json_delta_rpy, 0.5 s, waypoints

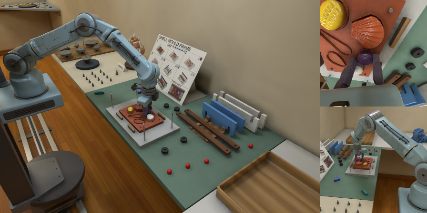R 495 -468 54, 0 1 -100, 86 50 1, 41. Base. Camera 13 -1243 657, 48 68 -55, 82 -58 0

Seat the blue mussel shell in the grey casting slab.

{"arm": {"position": {"x": 1.6, "y": 3.7, "z": 23.4}, "rotation": {"roll": 0.0, "pitch": 0.0, "yaw": 1.5}, "grip": 0.55}}
